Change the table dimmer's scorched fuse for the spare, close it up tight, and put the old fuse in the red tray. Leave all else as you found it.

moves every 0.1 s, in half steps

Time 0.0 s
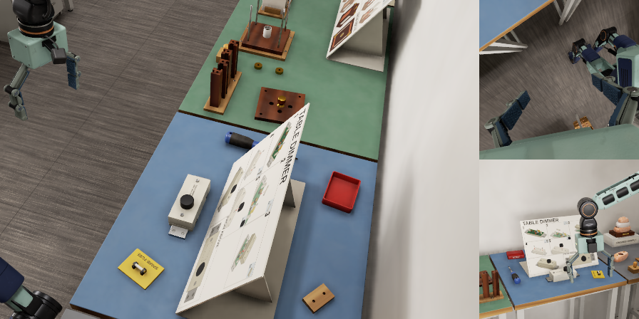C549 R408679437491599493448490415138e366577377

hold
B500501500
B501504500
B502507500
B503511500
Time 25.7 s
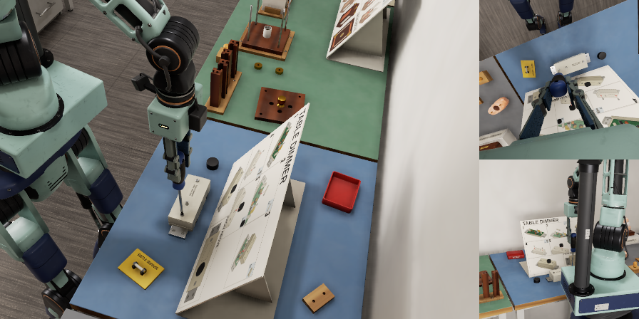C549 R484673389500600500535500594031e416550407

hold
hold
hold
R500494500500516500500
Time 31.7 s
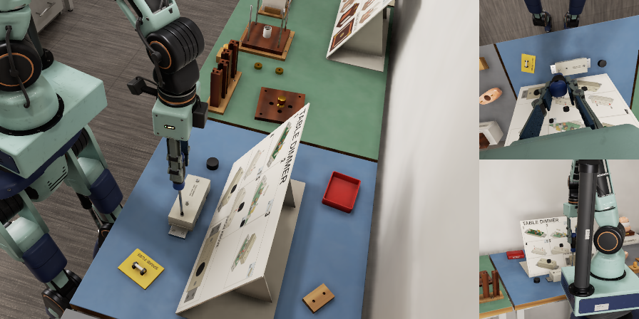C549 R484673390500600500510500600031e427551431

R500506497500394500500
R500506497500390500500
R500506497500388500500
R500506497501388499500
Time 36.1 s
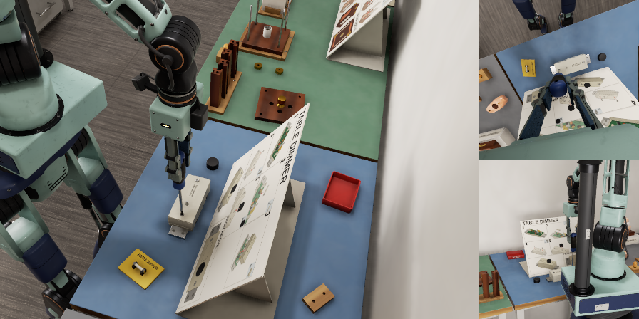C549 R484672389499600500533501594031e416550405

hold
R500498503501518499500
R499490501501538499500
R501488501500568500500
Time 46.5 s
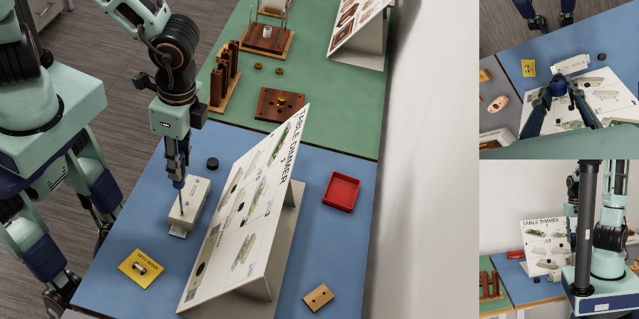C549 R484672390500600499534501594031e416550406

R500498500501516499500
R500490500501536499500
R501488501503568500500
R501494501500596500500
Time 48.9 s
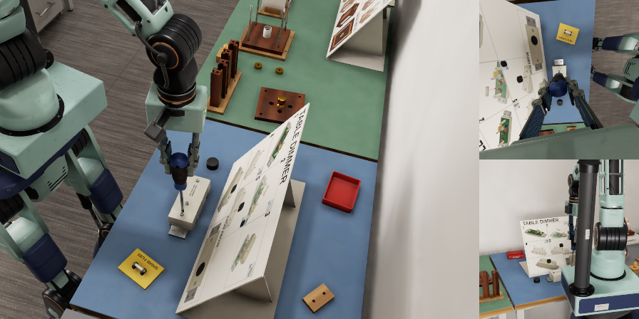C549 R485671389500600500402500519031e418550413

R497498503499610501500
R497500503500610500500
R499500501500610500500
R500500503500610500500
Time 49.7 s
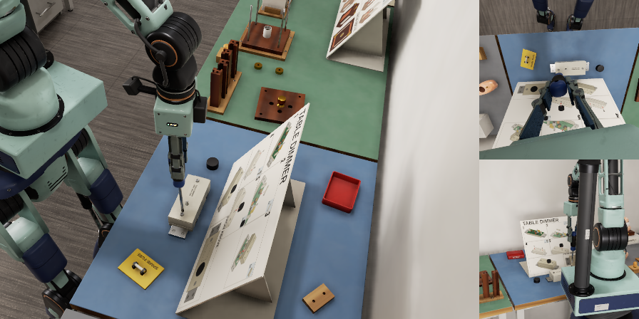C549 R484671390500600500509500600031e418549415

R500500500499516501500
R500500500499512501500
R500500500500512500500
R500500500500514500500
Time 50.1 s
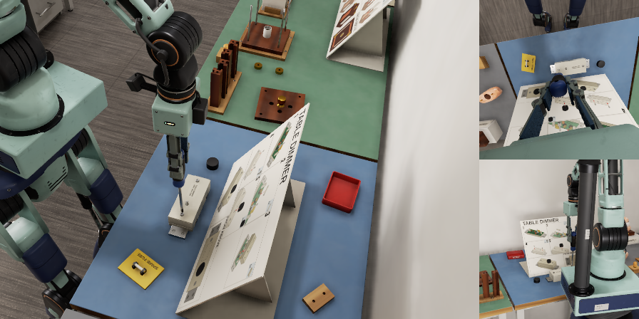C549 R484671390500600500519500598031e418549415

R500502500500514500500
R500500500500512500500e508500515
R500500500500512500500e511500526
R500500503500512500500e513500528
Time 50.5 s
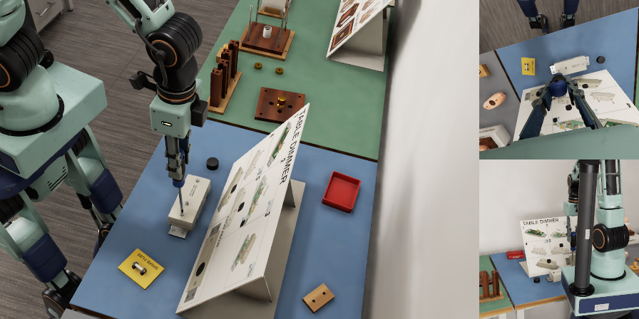C549 R484671390500600500529500596031e419549418

R500500500499514501500e511500529
R500498500499514501500e511502529
R500498500500512500500e511502529
R501498499499512499500e513502531
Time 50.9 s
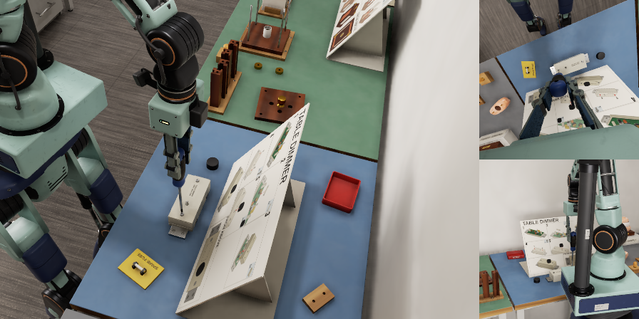C549 R484671390500600501538500593031e422550424

R501500499499514499500e511504529
R500500500499514501500e513506528
R500498500500512500500e512506525
hold
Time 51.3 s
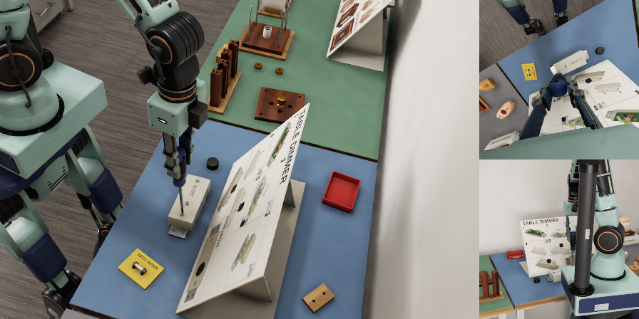C549 R485671390500600500546500589031e425551430

R500500500500502500500
R499500499
hold
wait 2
R500510500500484500500
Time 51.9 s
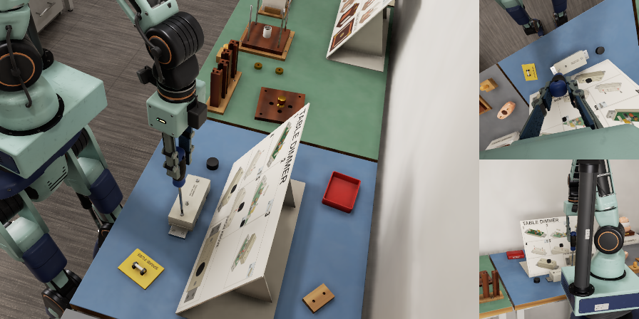C549 R484671390500600500547500588031e425551431

R499516499500462500500
R499512499500432500500
R497506497500404500500
R498506496500390500500
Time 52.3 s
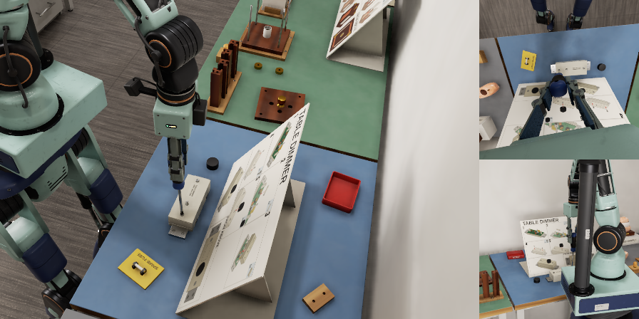C549 R484672390500600500500500600031e425550428

R498506496501390501500
R501506496501390501500
R500506497500388500500
R501506499500388500500
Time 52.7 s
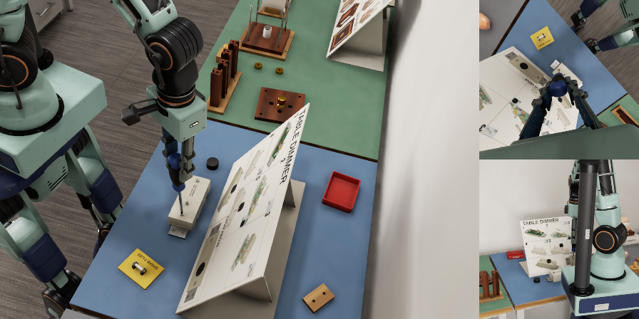C549 R484672389500600500426500567031e424550425

R501508499500388500500
R503508497501388501500
R501508499500390500500
R503508500500388500500
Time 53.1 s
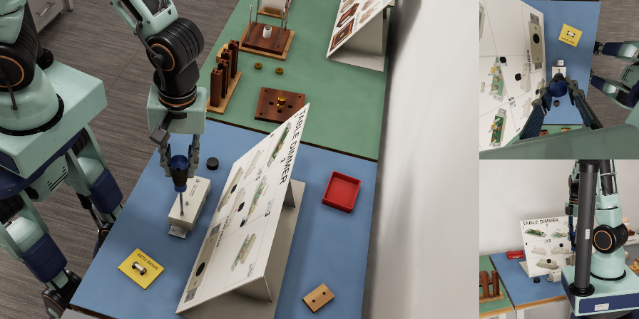C549 R485672388500600500400500490031e423550423

R501508501500386500500
R504508501501390501500
R503508503500390500500
R500508503500388500500
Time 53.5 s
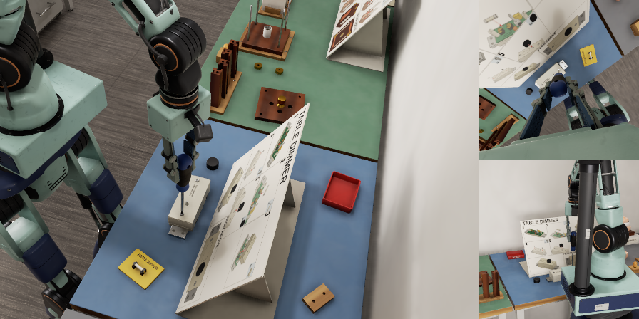C549 R486672388500600500441500419031e423550421

R500508503500388500500e503502500
R500508503501390501500e504502501
R500508503500390500500e504502498
R499508504500388500500
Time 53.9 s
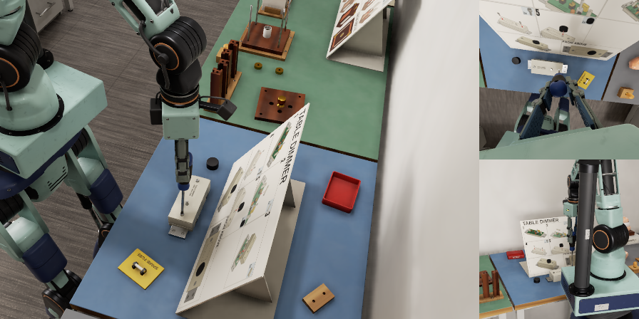C549 R486672389500600500521500402031e423550421

R499508504500390500500
R497508503500388500500
R497508503501390501500
R496508502500388500500
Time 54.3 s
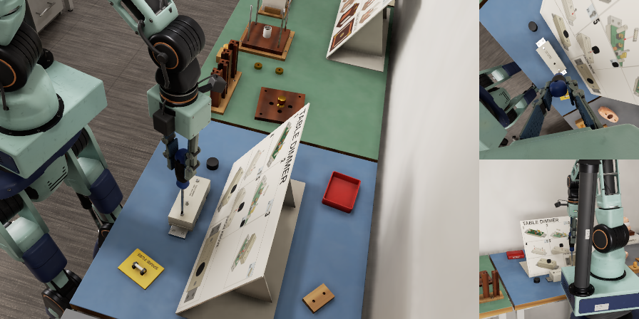C549 R485672390500600500587500450031e422550420

R496508502500390500500
R496508502500390500500
R496508502500388500500
R494508500500388500500
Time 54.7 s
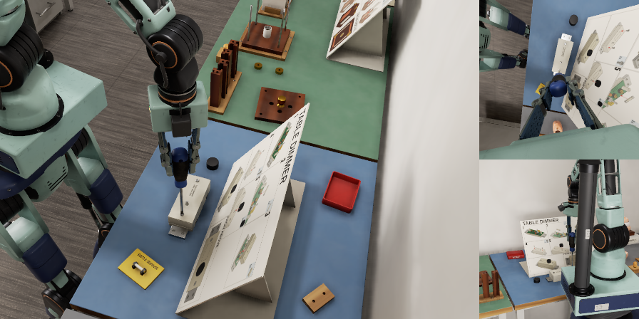C549 R485672390500600500595500532031e420549419

R496508499500396500500
R499508499500430503500
R499508499500468503500
R497508500500482500500
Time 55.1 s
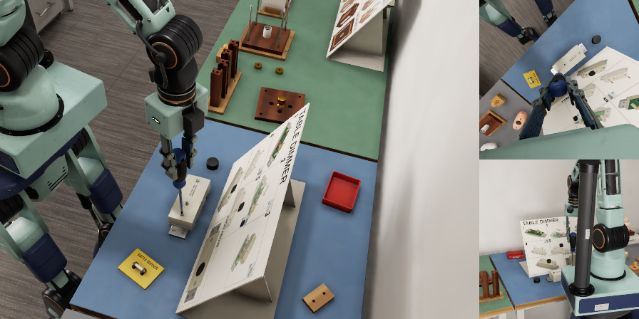C549 R484672390500600500566500575031e420549418

R497508500500486500500
R500508500499486501500
R500508500500486503500
R499508499500486500500
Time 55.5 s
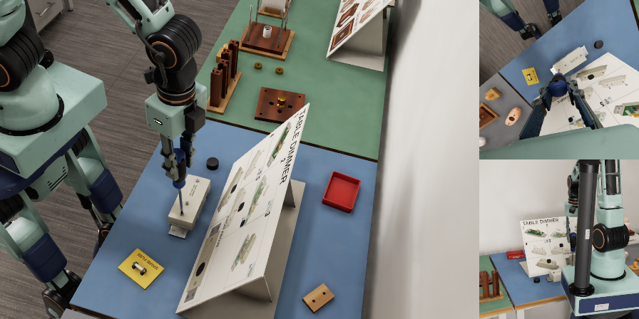C549 R484672390500600500557500582031e420549418

R497508500500488500500
R497510500500488503500e502502489
R499510501500486503500e499502477
R499510499501486501500e494502471
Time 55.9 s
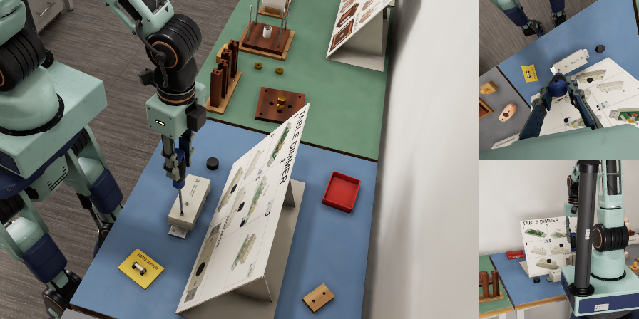C549 R484672390500600500549500587031e419549416

R497510500501486501500e496502469
R497510500501488501500e496502466
R497510500501488501500e494502465
R497510500501486501500e494506465
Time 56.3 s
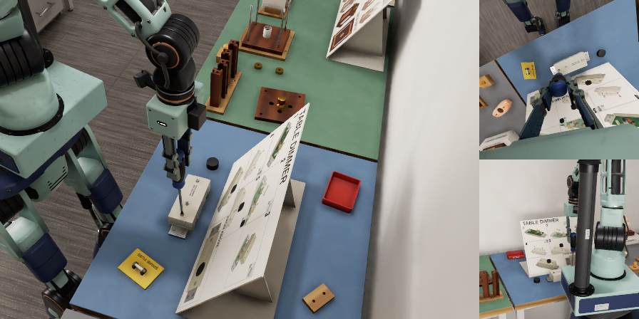C549 R484672390500600500540500592031e417549410

R499508499501486501500e493506464
R500508500501490501500e494506471
Re501504482
hold
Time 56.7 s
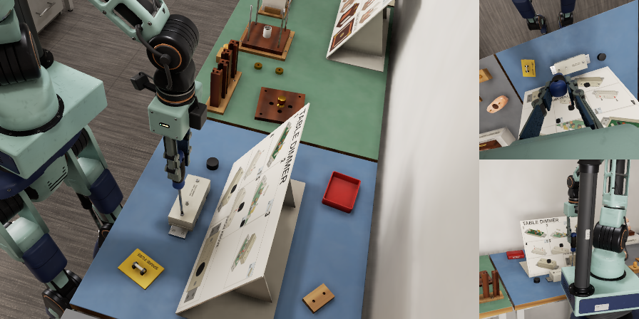C549 R484672389500600500533500594031e415550406

hold
R499506501500502500500
R500498500500516500500
R501490501501536501500
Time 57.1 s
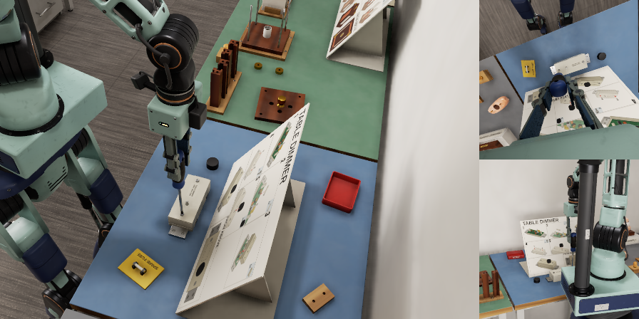C549 R484672390500600500538500593031e415550406

R503490500501568501500
R504496501500596500500
R503500503500608500500
R501500501499610501500
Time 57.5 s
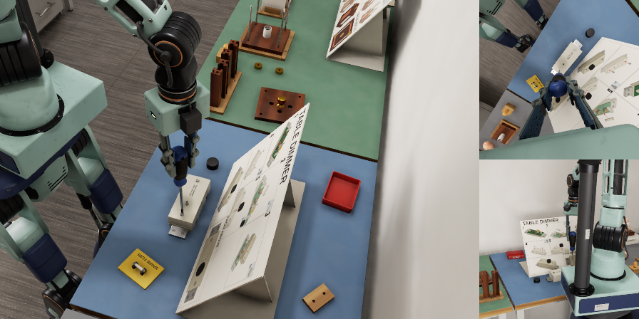C549 R485671390500600501586500551031e416550408

R503500500499610501500
R504498498500610500500
R504498498500610500500
R503500500499610501500
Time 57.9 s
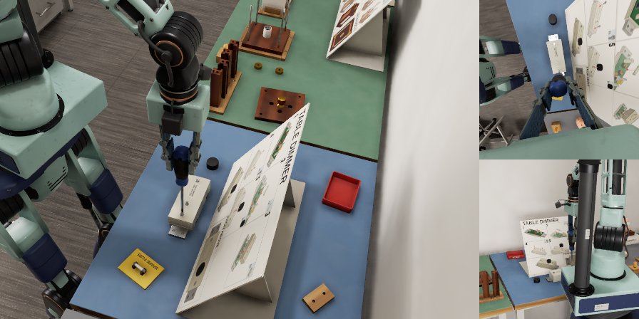C549 R485670390500600500595500470031e417550409

R501502499499610501500
R503500497500610500500
R501498496500610500500
R501500496500610500500
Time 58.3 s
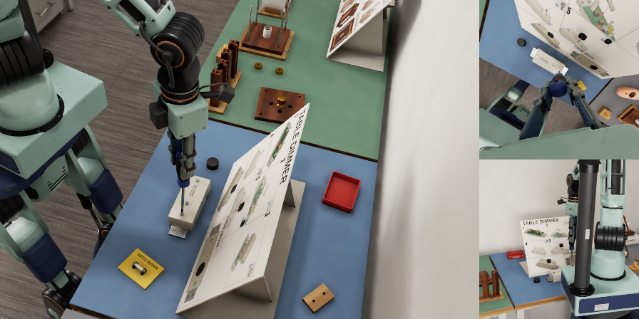C549 R486670389500600500541500409031e418550410

R500500497500608500500
R499500499499610501500
R497500497499612501500
R497500497500610500500
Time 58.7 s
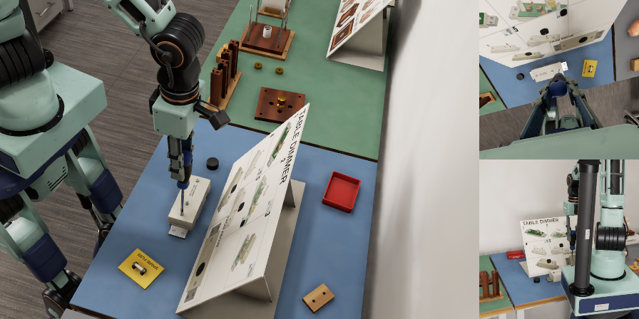C549 R486671389500600500461500408031e418550412

R497500497500610500500
R497500500500610500500
R497500500500610500500
R497500500500610500500
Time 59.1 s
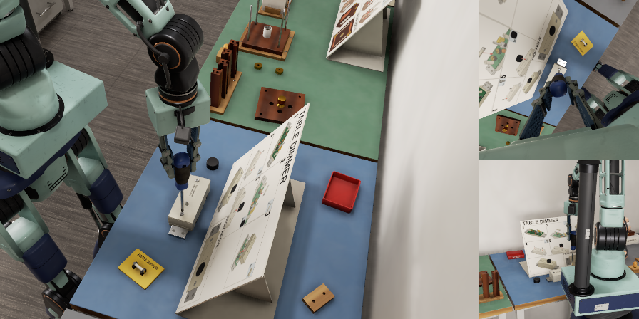C549 R485671388500600500405500468031e418550413

R497500500500610500500
R496500502499610501500
R497498503499610501500
R497498503500608500500
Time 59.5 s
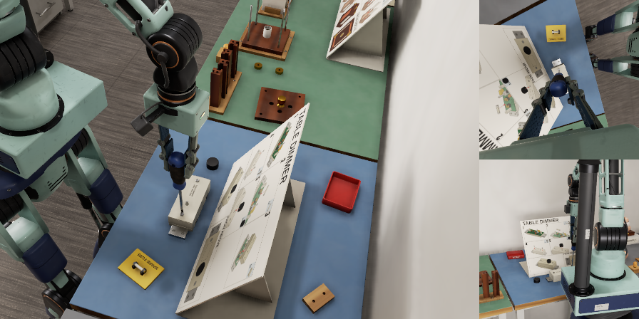C549 R484671389500600500413500549031e418549414

R497500503500610500500
R499500504500610500500
R502500504500612500500
R500500503499604501500
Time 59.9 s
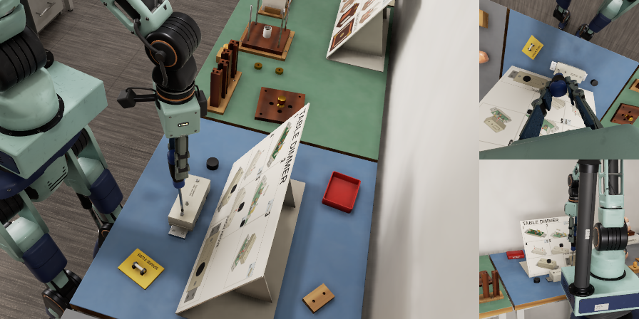C549 R484671389500600500479500598031e418549415

R500500503499568501500
R500500500500532500500
R500500500500516500500
R500498500500512500500
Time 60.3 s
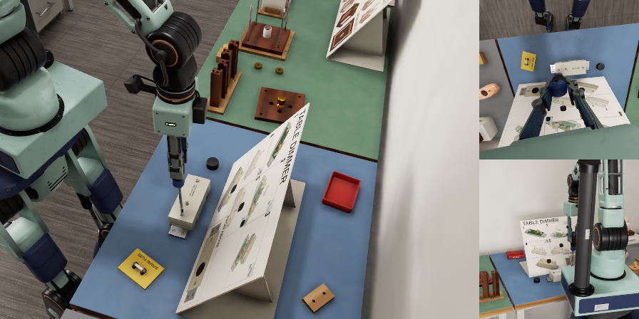C549 R484671390500600500513500599031e418549415

R500498500500512500500
R500500500500514500500
R500502500500514500500
R500502500500512500500e506500514
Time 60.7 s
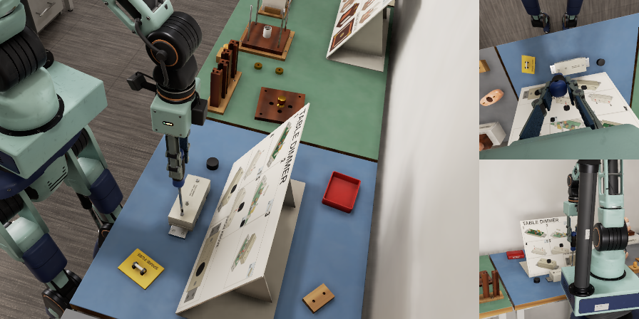C549 R484671390500600500523500597031e418549415

R500500500500512500500e510500525
R500500503500512500500e513500528
R500498500499514501500e511500529
R500498500499514501500e511502529
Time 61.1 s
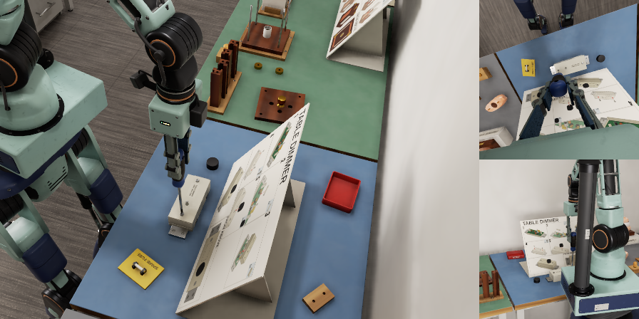C549 R484671390500600501532500595031e421549421

R500500500499512501500e511502529
R501500499499512499500e513502531
R501498499499512499500e511504529
R500498500500514500500e513504528
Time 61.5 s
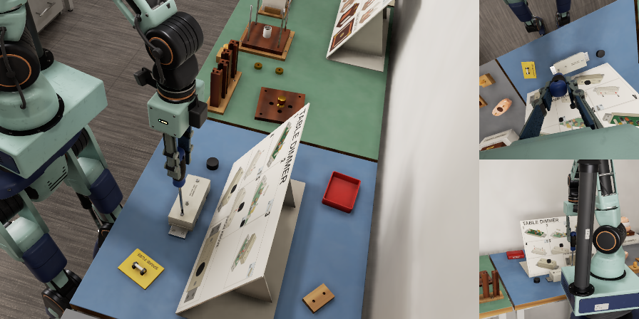C549 R484671390500600500541500591031e423550427

R500498500500512500500e512506525
R500500500500508500500
R500500500
hold
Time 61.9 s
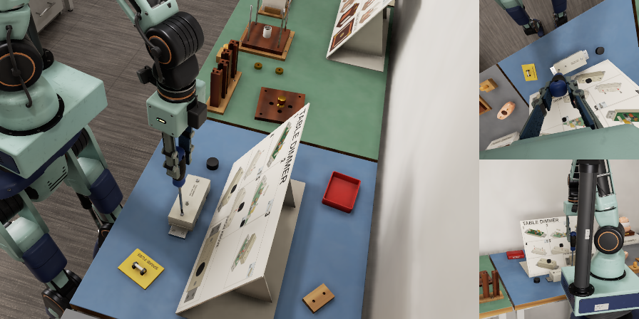C549 R484671390500600500547500588031e425551431

hold
R499508499500484500500
R499514499500462500500
R500510497500432500500
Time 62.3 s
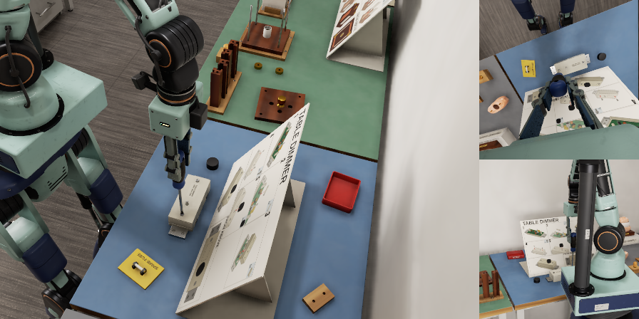C549 R484672390500600500528500596031e426551430

R500506497500404500500
R498506496500392500500
R498506496500388500500
R500506497500388500500
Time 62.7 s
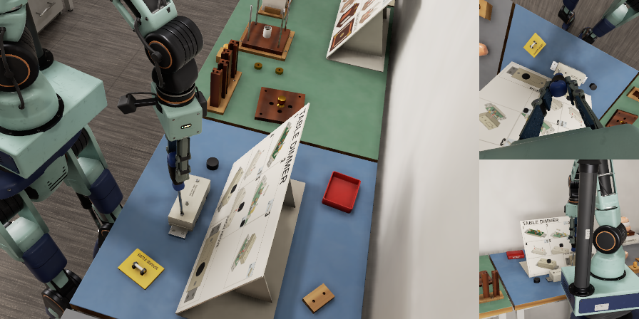C549 R484672389500600500450500587031e424550427

R501506496500390500500
R503506497500388500500
R503506497500388500500
R501506499500388500500
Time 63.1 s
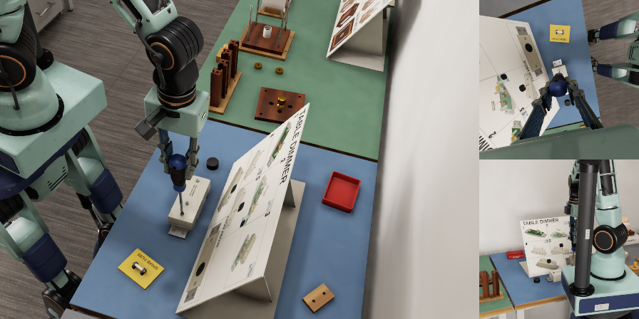C549 R484672388500600500402500521031e423550424

R501506499500388500500
R503506500500388500500
R503506500501390501500
R503506500501388501500
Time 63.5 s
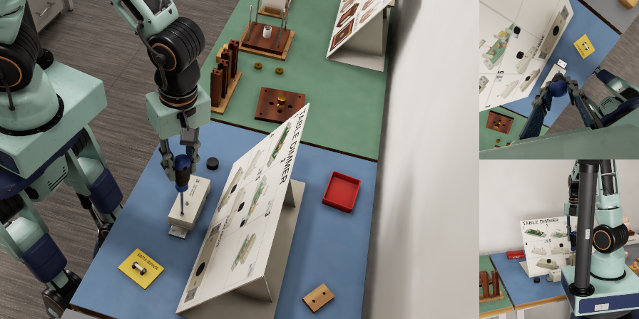C549 R485672388500600500419500441031e423550422

R501506501500390500500
R500506503500388500500
R500506503500390500500e504502501
R500506503500390500500
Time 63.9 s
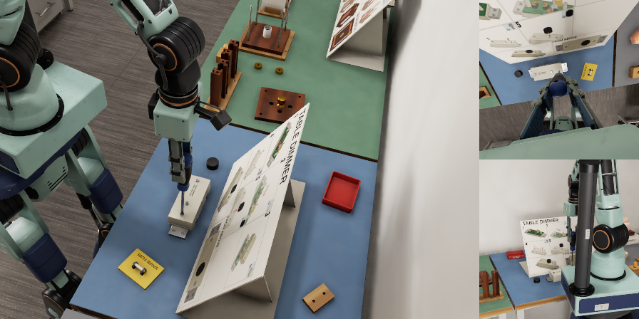C549 R486672389500600500490500401031e423550421

R500506503499390501500
R500508503500390500500
R499508501500388500500
R497508503500388500500
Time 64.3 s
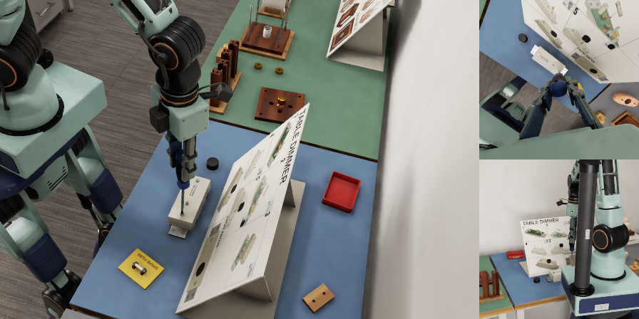C549 R486672389500600501567500425031e422550420

R497508503499390501500
R497508503499388501500
R496508502500388500500
R494508500500388500500
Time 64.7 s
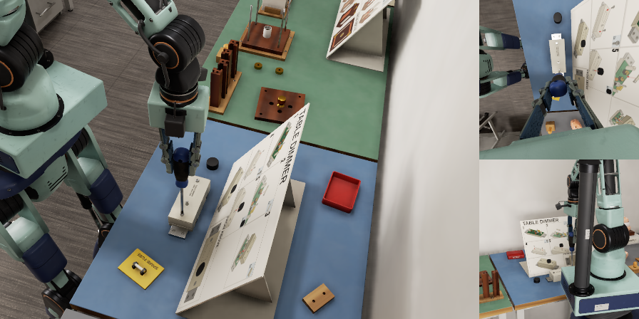C549 R485672390500600500600500500031e421550419

R496508499500390500500
R496508499500388500500
R496508499500396500500
R497508500499428499500
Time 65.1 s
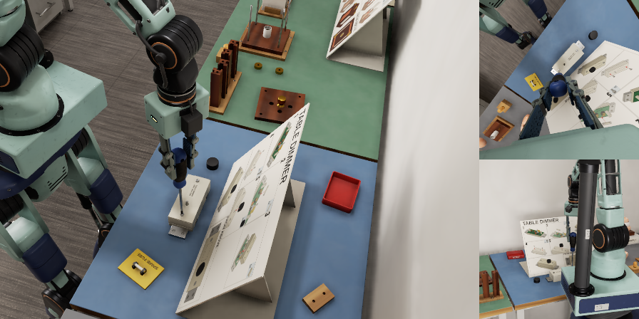C549 R484672390500600501571500570031e420549418

R499508499500468500500
R500508497499484501500
R500508500499486501500
R499508499499486499500
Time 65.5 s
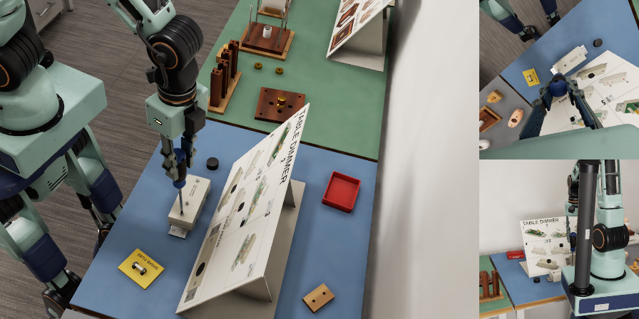C549 R484672390500600500561500580031e420550418

R499508499499486499500
R499508499500488500500
R501508499499488501500
R500508500499486501500e502502491
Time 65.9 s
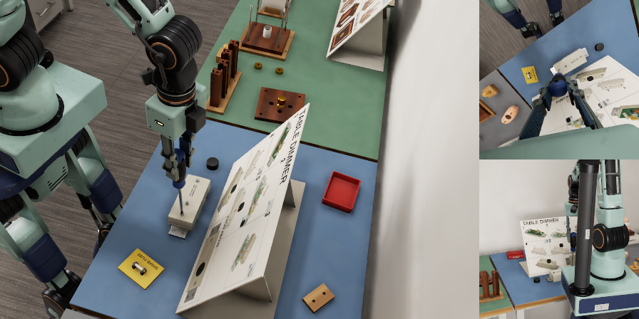C549 R484672390500600500552500585031e420549418

R499510501500486500500e496500480
R499508499500488500500e492500473
R499510499500488500500e493502469
R499510499500486500500e493504466
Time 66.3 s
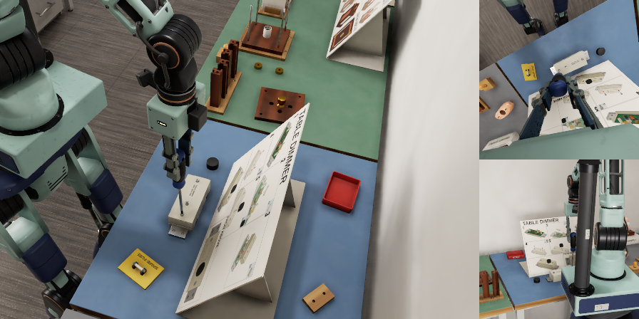C549 R484672390500600500544500590031e418549413

R499508499500486500500e491504468
R499508499500486500500e493504466
R500508500500486500500e493504466
R500508500500490500500e493504472
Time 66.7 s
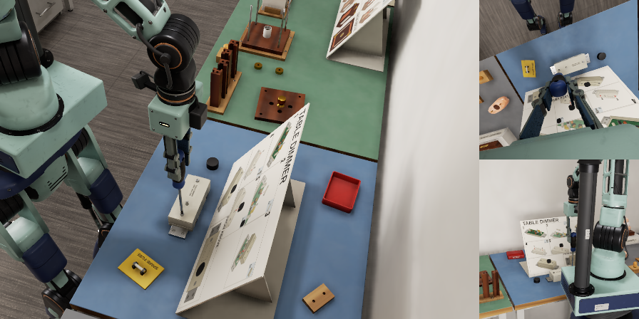C549 R484672390500600500534500594031e416550407

hold
hold
hold
R500498500501516499500
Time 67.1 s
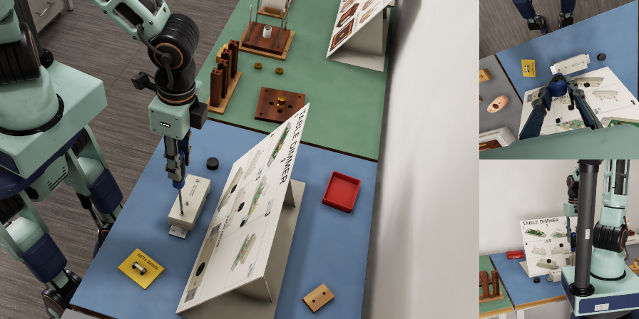C549 R484672390500600500534500594031e415550405

R500490500501538499500
R501488501500566500500
R501494501499590501500
R503500500499600501500
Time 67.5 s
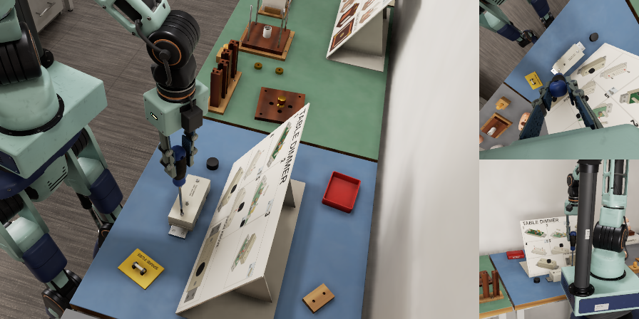C549 R484670390500600500579500561031e415550408

R503500500500602500500
R503500500500602500500
R503500500500604500500
R503500500500602500500
